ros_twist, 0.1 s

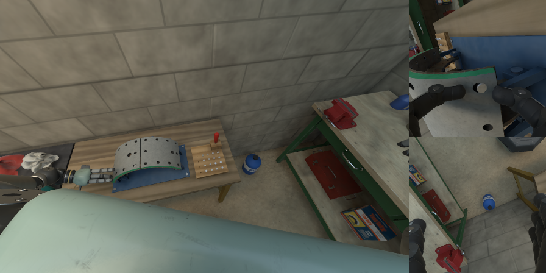R 358 -490 1360, 0 0 -100, 0 100 0, 126, tips 0 -75 145, 23 74 147, 0 74 147, -23 74 147. L 284 516 915, 29 -78 -55, 5 58 -81, 29, tips 0 25 130, 23 -102 129, 0 -21 130, -23 -101 131. Base. Head 10 56. Camera 123 15 1652, 55 10 -83, 17 -98 0

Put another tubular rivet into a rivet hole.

right_twist: {linear: {x: 0.000, y: 0.000, z: 0.000}, angular: {x: 0.00, y: 0.00, z: 0.00}}
right_gripper: {position: 0.126}
right_thumb: {thumb_x: 0.000, thumb_y: 0.000, thumb_z: 0.000}
right_index: {index_x: 0.000, index_y: 0.000, index_z: 0.000}
right_middle: {middle_x: 0.000, middle_y: 0.000, middle_z: 0.000}
right_ring: {ring_x: 0.000, ring_y: 0.000, ring_z: 0.000}
left_twist: {linear: {x: 0.000, y: 0.000, z: 0.000}, angular: {x: 0.00, y: 0.00, z: 0.00}}
left_gripper: {position: 0.019}
left_thumb: {thumb_x: 0.000, thumb_y: 0.000, thumb_z: 0.000}
left_index: {index_x: 0.000, index_y: 0.000, index_z: 0.000}
left_middle: {middle_x: 0.000, middle_y: 0.000, middle_z: 0.000}
left_ring: {ring_x: 0.000, ring_y: 0.000, ring_z: 0.000}
cmd_vel: {linear: {x: 0.000, y: 0.000}, angular: {z: 0.00}}
head: {pan: 0.00, tilt: 0.00}
